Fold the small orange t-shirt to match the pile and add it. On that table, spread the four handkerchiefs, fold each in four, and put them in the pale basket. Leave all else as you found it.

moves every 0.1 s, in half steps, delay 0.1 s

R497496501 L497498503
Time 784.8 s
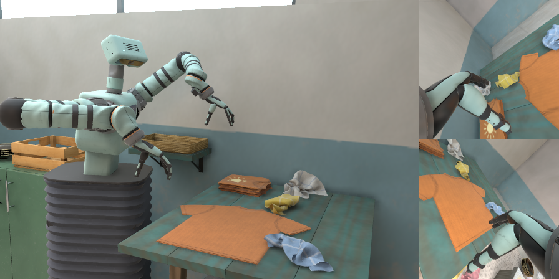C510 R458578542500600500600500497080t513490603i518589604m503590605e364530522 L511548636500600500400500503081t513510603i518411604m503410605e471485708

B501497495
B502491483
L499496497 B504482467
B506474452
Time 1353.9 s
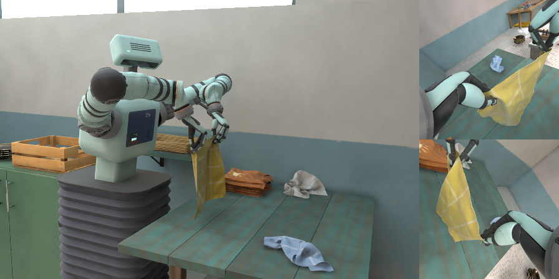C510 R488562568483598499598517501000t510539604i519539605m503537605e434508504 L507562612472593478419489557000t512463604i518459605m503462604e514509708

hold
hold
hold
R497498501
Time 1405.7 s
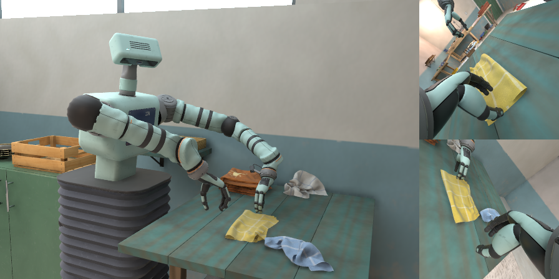C510 R506598530500600500598500518031t513518605i518561605m503561606e422525495 L551624602499600498536502593041t513487605i518434606m503434605e524556680

L497514501
L497510501
L499508502
L499508502
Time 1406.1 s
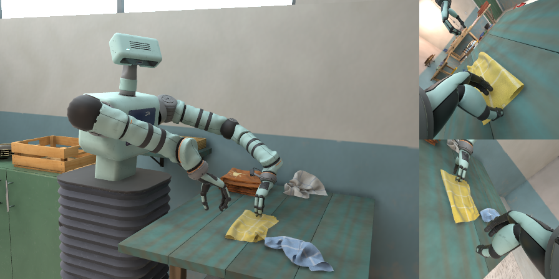C510 R506598530500600500598500518031t513518605i518561605m503561606e422525495 L551627602499600498536502593041t513487605i518434605m503434605e523558679

L497506501
L497502501
hold
hold
L497500501t500495500i500505500m500505500
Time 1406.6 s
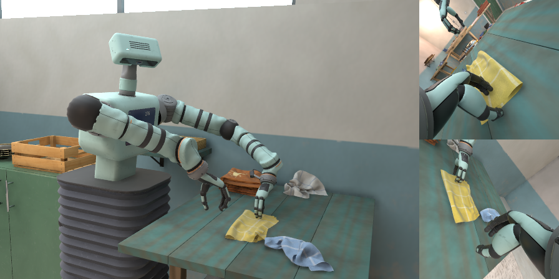C510 R506598530500600500598500518031t513518605i518561605m503561606e422525495 L551628602499600498536502593041t513487605i518434605m503434605e523559679

L496500499
Li500505500m500505500
L496500499t500495500i500506500m500505500
L496500499t500495500i500506500m500505500
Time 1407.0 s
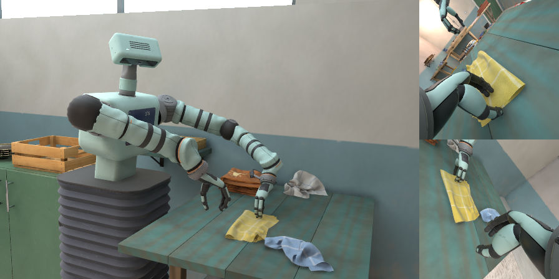C510 R506598530500600500598500518031t513518605i518561605m503561606e422525495 L551628601499600499536502593032t512485605i518440606m504440605e523559679

L496500499t500494500i500506500m500505500
L496500499t500494500i500506500m500505500
L496500499t500494500i500506500m500505500
L494500498t500493500i500507500m500505500
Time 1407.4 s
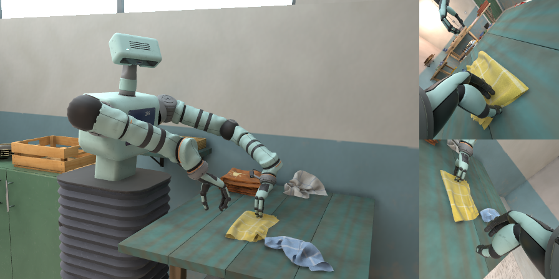C510 R506598530500600500598500518031t513518605i518561605m503561606e422525495 L551628601499600499536502593022t512481605i518447606m504447605e523559678

L495500496t500493500i500507500m500506500
Lt500492499i500507499m500506499
Lt500492499i500508499m500506500
L496500499t500493499i500507499m500505500
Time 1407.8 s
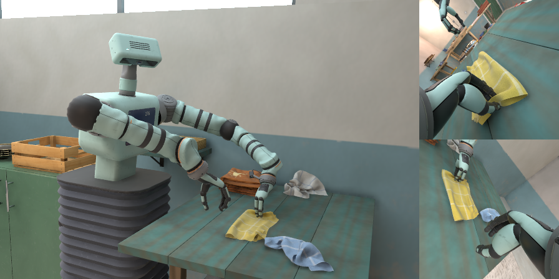C510 R506598530500600500598500518031t513518605i518561605m503561606e422525495 L550628600499600498536502593007t512473605i518455606m504454605e523559678

Lt500495500i500506499m500505500
L496500500t500497500i500506498m500506500
L496500499t501498499
Lt501493498m500501499
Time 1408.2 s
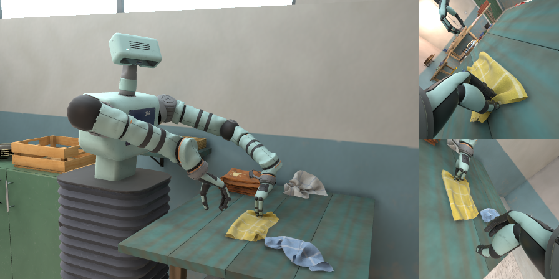C510 R506598530500600500598500518031t513518605i518561605m503561606e422525495 L550628599499600498536502593003t512474605i519458605m503459606e523559677

Lt501487497i498506497m500502498
Lt501485496i498507497m500503498
hold
Li499508497
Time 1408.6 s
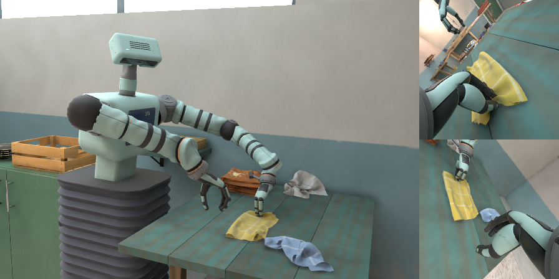C510 R506598530500600500598500518031t513518605i518561605m503561606e422525495 L550628599499600498536502593000t511472605i518459605m503459605e523559677

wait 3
L499496504
L499492504
L499488504501500498500
L500484506
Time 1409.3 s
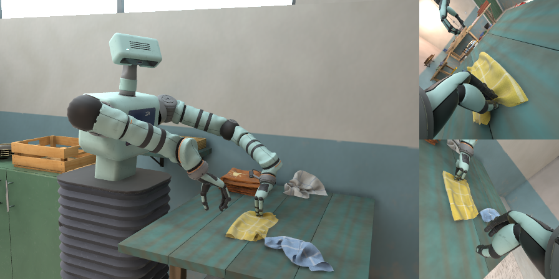C510 R506598530500600500598500518031t513518605i518561605m503561606e422525495 L550627599500600499536501593000t511472605i519460605m503459605e523558678

L501482509503500499500
L502484511e504486500
L502488516
L505488519
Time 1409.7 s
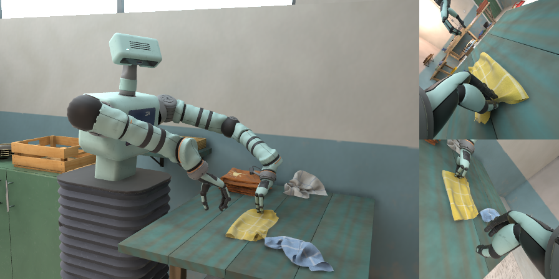C510 R506598530500600500598500518031t513518605i518561605m503561606e422525495 L551624602500600500536500593000t511472605i519460605m503459605e524555680

L507488526
L511490532
L513490537
L513490544
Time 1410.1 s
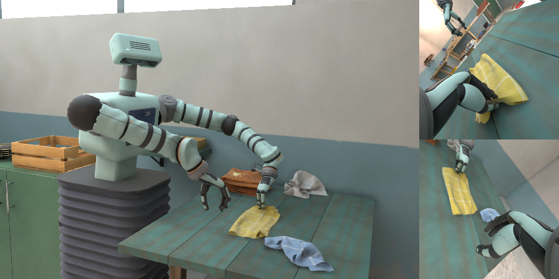C510 R506598530500600500598500518031t513518605i518561605m503561606e422525495 L554623608500600500536500593000t511472605i519460605m503459605e524554685

L513492548
L517494550
L514494542
L509496531
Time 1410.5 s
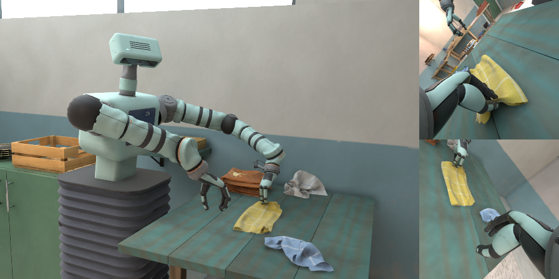C510 R506598530500600500598500518031t513518605i518561605m503561606e422525495 L557622618500600500536500593000t511472605i519460605m503459605e523554691

R497498501 L504496517
hold
hold
L497498501
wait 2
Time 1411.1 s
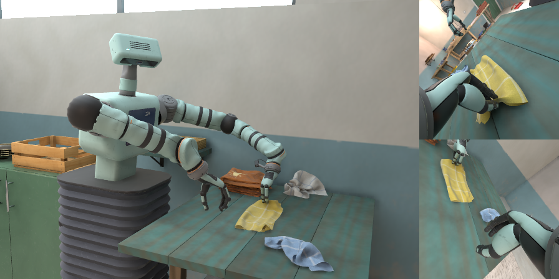C510 R506598530500600500598500518031t513518605i518561605m503561606e422525495 L558622620500600500536500593000t511472605i519460605m503459605e523554692

L499498502
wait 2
L496490499e505490491
L496480494503502499500e505484491
L494470489e505484491
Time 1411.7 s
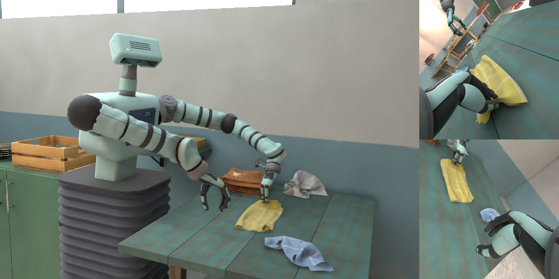C510 R506598530500600500598500518031t513518605i518561605m503561606e422525495 L558621620500600500536500593000t511472605i519460605m503459605e523552692

L491466486503500499500
L492466482503500499500
L490470481504502500500
L489474479505502498500
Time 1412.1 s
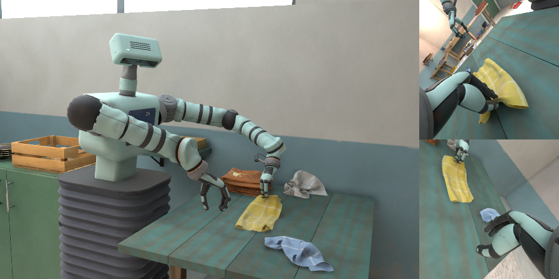C510 R506598530500600500598500518031t513518605i518561605m503561606e421525495 L557614616501600503537497593000t511472605i519460605m503459605e524548690

L488478476505502498500
L487480473505502498500
L486480469506502496500
L485482466508500497500
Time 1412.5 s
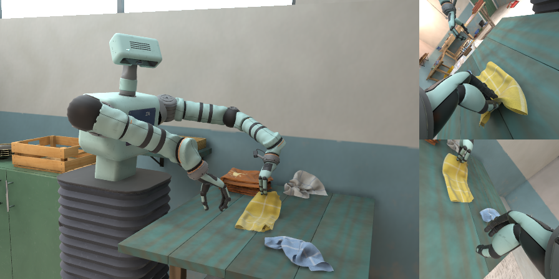C510 R506598530500600500598500518031t513518605i518561605m503561606e422525495 L555610611503600507538492592000t511472605i519460605m503459605e526544686

L482484463508500497500
L482486463508502497500
L482488463508502497500e502486456
L482492463508502497500e500486455
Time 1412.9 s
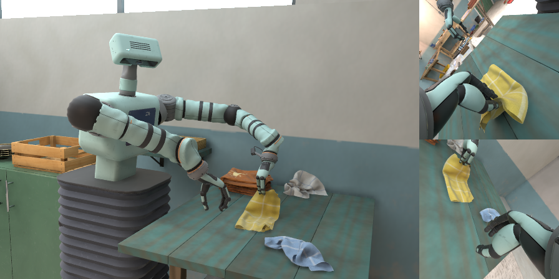C510 R506598530500600500598500518031t513518605i518561605m503561606e422525495 L551607602506599513538485591000t511472605i519460605m503459605e526541677

L484498464508502497500
L482502463508500497500
L482506463508500495500
L484512464508502495500
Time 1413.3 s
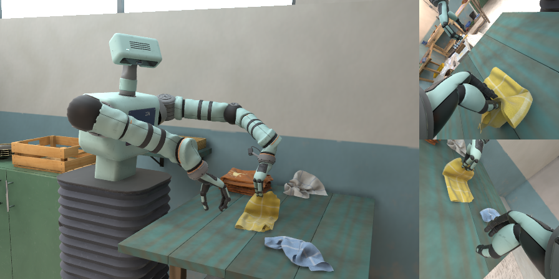C510 R506598530500600500598500518031t513518605i518561605m503561606e422525495 L548608594508598520539479590000t511472605i519460605m503459605e526540667

L483514466508502497500
L484516468508502497500
L486516471508500495500
L488514476506500496500
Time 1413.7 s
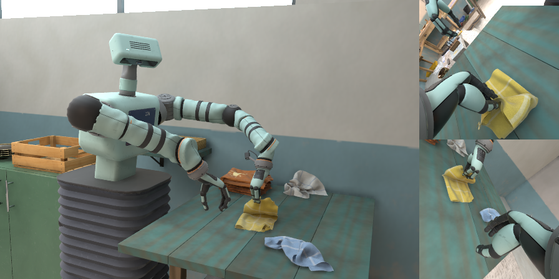C510 R506598530500600500598500518031t513518605i518561605m503561606e422525495 L545612586511596526539471587000t511472605i519460605m503459605e524542657

L488514480503500497500
L489516483503500497500
L491516484503500497500
L491516486503500497500
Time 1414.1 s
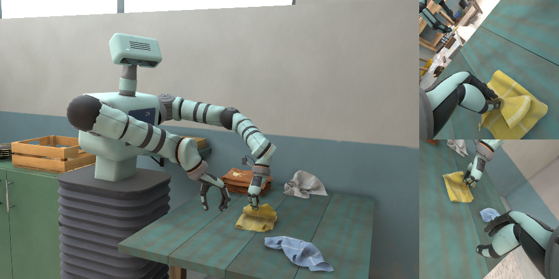C510 R506598530500600500598500518031t513518605i518561605m503561606e421525495 L543616581513594530538467586000t511472605i519460605m503459605e521545650

L490518487503500497500
L492518488503500497500
L495518492
L495514496503500499500
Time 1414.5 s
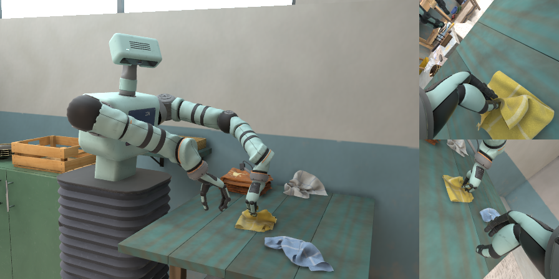C510 R506598530500600500598500518031t513518605i518561605m503561606e422525495 L542620578515593533538464585000t511472605i519460605m503459605e519548645

L496510499
hold
hold
hold
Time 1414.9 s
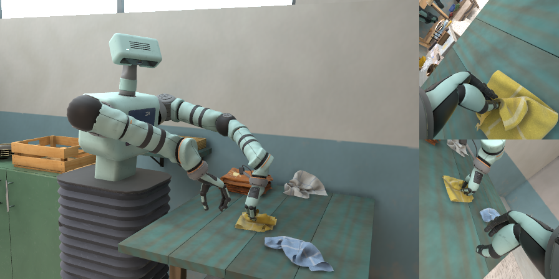C510 R506598530500600500598500518031t513518605i518561605m503561606e422525495 L541623577515593534538463585000t511472605i519460605m503459605e518549644

hold
hold
L499496504
L499494504
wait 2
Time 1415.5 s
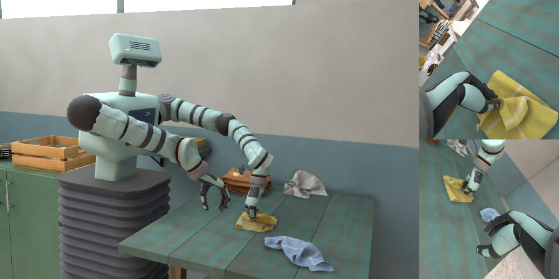C510 R506598530500600500598500518031t513518605i518561605m503561606e422525495 L541622577515593534538463585000t511472605i519460605m503459605e518549644

hold
Lt502489497i499504498m501501499
Lt502498499i499494501m500492500
Lt502508500i500483502m500484501
Lt502513500i500479501m500482500
Li500484500m500487500
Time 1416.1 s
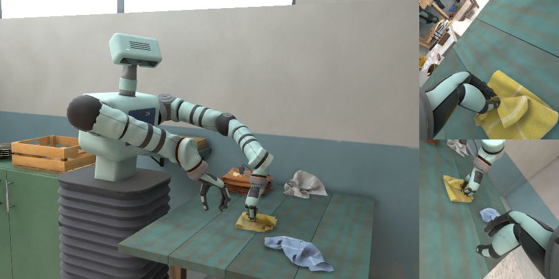C510 R506598530500600500598500518031t513518605i518561605m503561606e422525495 L541623577515593534538463585014t512474605i518450606m503447606e518549644

Li499492499
hold
hold
hold
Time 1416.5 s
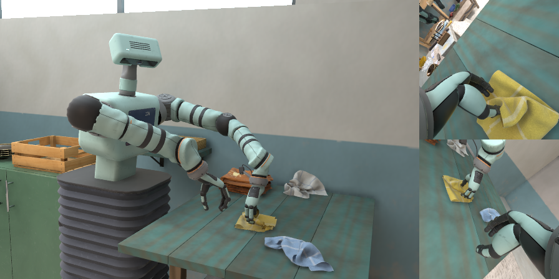C510 R506598530500600500598500518031t513518605i518561605m503561606e422525495 L541623577515593534538463585034t513484605i517438606m503438606e518549644

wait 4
L497498501
L496498499
L496498499498500499500
L496496500497500501500
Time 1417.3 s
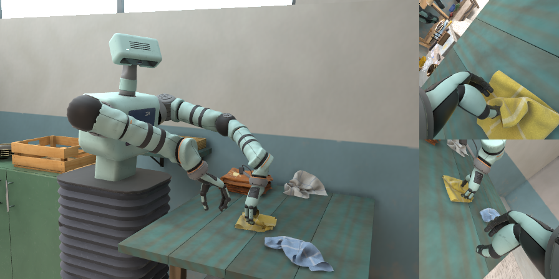C510 R506598530500600500598500518031t513518605i518561605m503561606e422525495 L541623576515593534538463585034t513484605i517438606m503438606e518549643

L497496501497500501500
L499498502497500501500
L499498504497500501500
L499494504496500500500
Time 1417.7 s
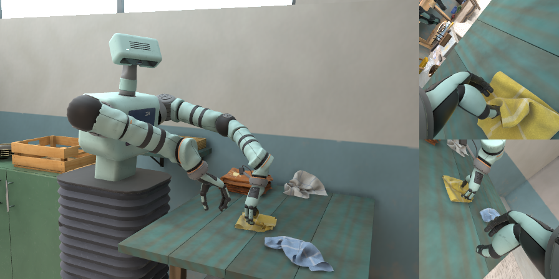C510 R506598530500600500598500518031t513518605i518561605m503561606e422525495 L541623576514594532538465586034t513484605i517438606m503438606e518550644

L498488506492500503500e506494511
L499480508487500506500
L503472510487500506500
L504466512487500506500
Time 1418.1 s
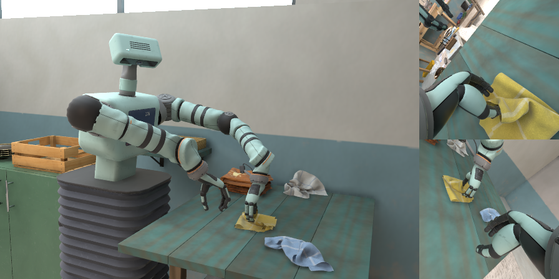C510 R506598530500600500598500518031t513518605i518561605m503561606e421525495 L541619577511596524539473588034t513484605i517438606m503438606e521547649

L503464514485500505500
L504466519484500507500
L506468524486500508500
L510470530486500508500
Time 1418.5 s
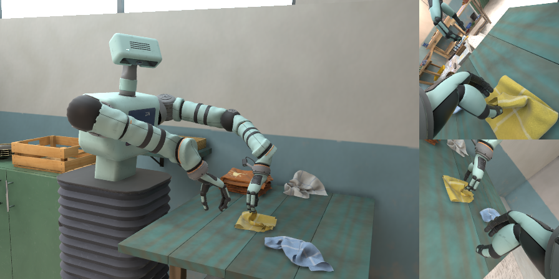C510 R506598530500600500598500518031t513518605i518561605m503561606e421525495 L542612580507599514540485590034t513484605i517438606m503438606e524546659

L513470533486500508500
L511474532487500506500
L509480527490500505500
L506486517494502504500
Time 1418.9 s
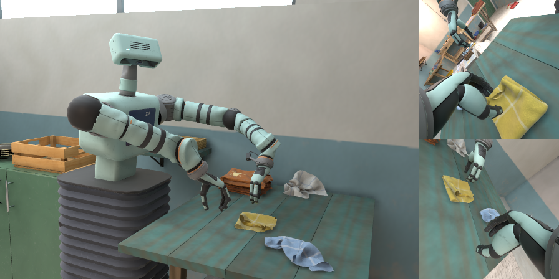C510 R506598530500600500598500518031t513518605i518561605m503561606e421525495 L545607586503600504540495591034t513484605i517438606m503438606e526546668

L501494509
L499498504500500500500
hold
L499496502
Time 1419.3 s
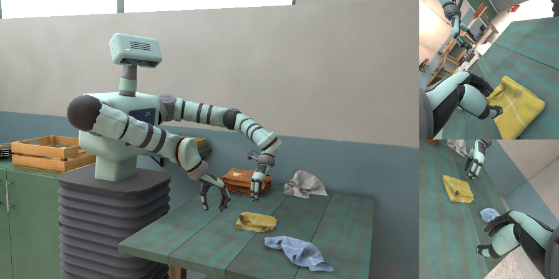C510 R506598530500600500598500518031t513518605i518561605m503561606e421525495 L545607586502600503541497591034t513484605i517438606m503438606e526546669

L500502500t500493500i500506500m500506500
L500514494
L501526487497500501500i500506500m500506500
L500534483495500502500t500497500
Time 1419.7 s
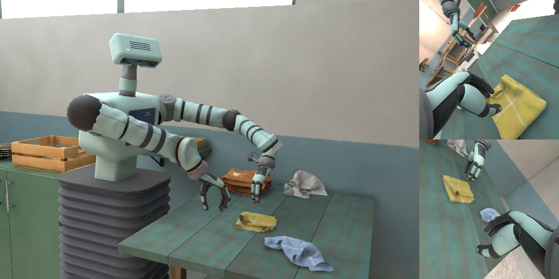C510 R506598530500600500598500518031t513518605i518561605m503561606e421525495 L546610585501600502541497591022t513478605i517444606m503444606e525549667

L500538483t500496499i500504499m500502499e488528470
L500536489t500498500i500503500m500503500e489524472
L500532494498500499500t500498499m500502499e488524480
L499530497t500495498i500504499m500502499e489524483
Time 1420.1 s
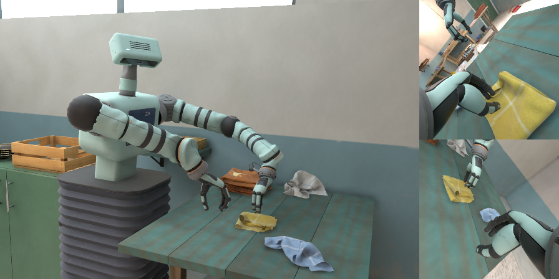C510 R506598530500600500598500518031t513518605i518561605m503561606e422525495 L546619581500600501541500591016t513475604i517447605m503447605e523555661

L496526499t499499500i501500500m500501500e491520486
L498524499e491518486
L497518501e492516488
L497510501e495510492
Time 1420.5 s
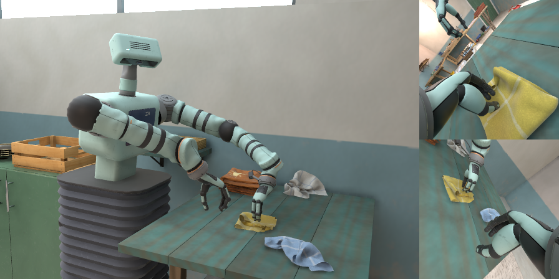C510 R506598530500600500598500518031t513518605i518561605m503561606e421525495 L546625581500600500541500591014t512474604i518447605m503448605e521559659

L499504502e495506492
hold
hold
L497498503
hold
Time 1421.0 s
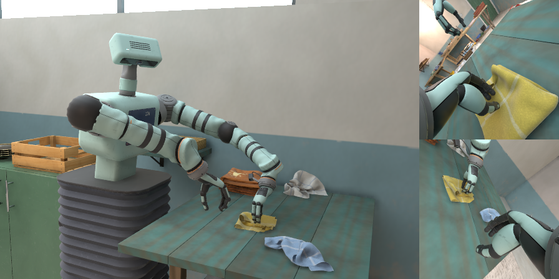C510 R506598530500600500598500518031t513518605i518561605m503561606e421525495 L546626581500600500541500591014t512474604i518447605m503448605e521559659

hold
L496496500t500503500i500497500m500497500
L494496498t500509500i500492500m500491500
L495496496t500514500i499487500m500486500
L497496497t500517500i499484500m500483500
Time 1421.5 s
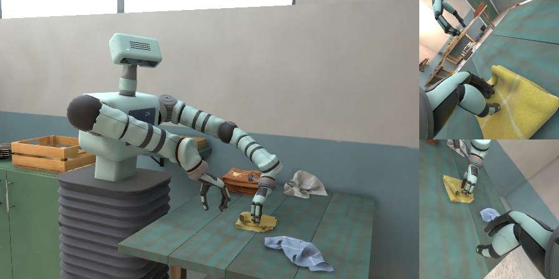C510 R506598530500600500598500518031t513518605i518561605m503561606e421525495 L546626580500600500541500591030t512482604i518440606m503439605e521559658

L497496497t500518500i500483500m500483500
L494496498t500518500i500483500m500483500
L494496498
L496496499
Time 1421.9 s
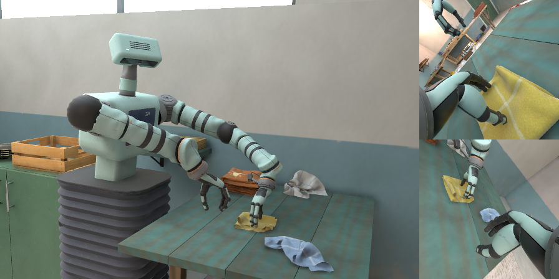C510 R506598530500600500598500518031t513518605i518561605m503561606e421525495 L545626578500600500541500591072t512503605i518419606m503419606e520559657

L497498497
L495498496
L494496498
L494496498
